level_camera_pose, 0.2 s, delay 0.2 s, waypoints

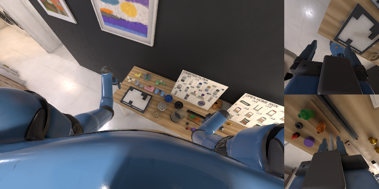R 588 904 186, 0 100 0, 88 0 48, 32. L -264 771 479, 0 100 0, 99 0 -13, 94. Base. Camera 987, 0 89 46, 100 0 0
R647726297500600500588500548032 L434693370500600500599500487094 B500500500

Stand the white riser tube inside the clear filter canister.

R647726296500600500588499547000
